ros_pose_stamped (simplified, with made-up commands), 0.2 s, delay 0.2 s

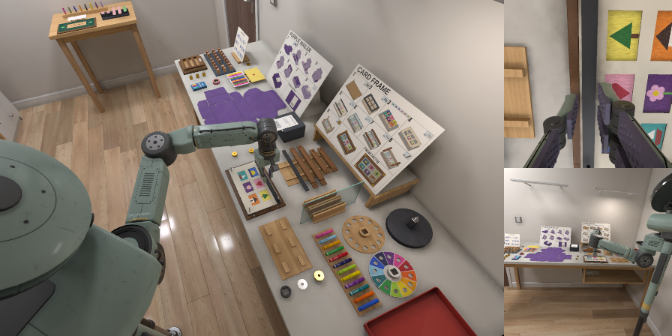R 758 -141 53, 0 0 -100, -73 68 0, 21. Base. Camera 140 -405 920, 56 30 -77, 43 -90 -4
pose: {position: {x: 0.7579, y: -0.1413, z: 0.0534}, orientation: {x: -0.398, y: 0.917, z: -0.001, w: 0.002}}
gripper: {position: 0.0206}
base: {forward: 0.0000, left: 0.0000, turn_left: 0.000}

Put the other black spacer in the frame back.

pose: {position: {x: 0.8009, y: -0.1782, z: 0.0759}, orientation: {x: -0.391, y: 0.920, z: -0.002, w: 0.001}}
gripper: {position: 0.0236}
